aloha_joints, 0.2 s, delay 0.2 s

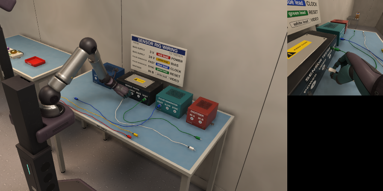R joints 11 50 16 101 78 -46 3, 634 -89 58, 55 3 -83, 6 -100 0, 2, tips 16 35 124, 16 59 125, 7 45 64, -10 42 56, -22 41 51. Torso joints 759. Base. Camera -628 -1135 1077, 69 49 -53, 60 -80 3
[0.187, 0.873, 0.287, 1.765, 1.361, -0.805, 0.059, 0.02, 0.016, 0.035, 0.124, 0.016, 0.059, 0.125, 0.007, 0.045, 0.064, -0.010, 0.042, 0.056, -0.022, 0.041, 0.051, 0.759, 0.000, 0.000, 0.000]

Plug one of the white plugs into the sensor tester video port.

[0.191, 0.884, 0.282, 1.741, 1.329, -0.780, 0.048, 0.00, 0.018, 0.041, 0.122, 0.017, 0.053, 0.123, 0.007, 0.045, 0.064, -0.011, 0.042, 0.057, -0.021, 0.041, 0.052, 0.759, 0.000, 0.000, 0.001]
